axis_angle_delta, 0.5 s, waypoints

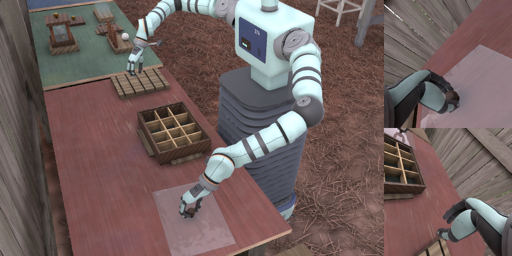R 489 -290 151, 0 0 -100, 90 43 0, 21, tips 13 22 104, 18 56 105, 4 56 105. L 583 420 28, 0 0 -100, -100 0 0, 21, tips 13 -22 105, 18 -56 106, 4 -55 106. Base. Camera 912 1065 922, -36 -70 -61, -89 46 0

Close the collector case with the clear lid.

right position: 0.0 0.0 0.0; gripper: 2.1; thumb: 0.0 0.0 -0.1; index: -0.1 0.0 0.0; middle: 0.0 0.0 0.0
left position: 0.0 0.0 0.0; gripper: 0.2; thumb: 0.4 -2.4 -0.9; index: -0.1 1.4 -0.4; middle: 0.1 1.0 -0.4
base: 0.0 0.0 0.0
